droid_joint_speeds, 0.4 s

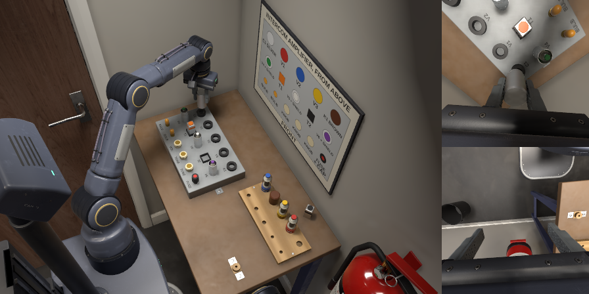R joints -19 -7 -18 108 -22 80 4, 330 -299 222, 1 0 -100, -3 100 0, 110. L joints 22 35 -13 55 -10 80 15, 504 523 141, 0 0 -100, -72 69 0, 33. Torso joints 495. Camera 166 -464 1224, 23 56 -80, 92 -39 0

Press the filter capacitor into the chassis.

[0.00, 0.00, 0.00, 0.00, 0.00, 0.00, 0.00, 0.00, 0.05, 0.04, 0.00, -0.02, 0.02, -0.03, -0.04, 1.00, 0.000]
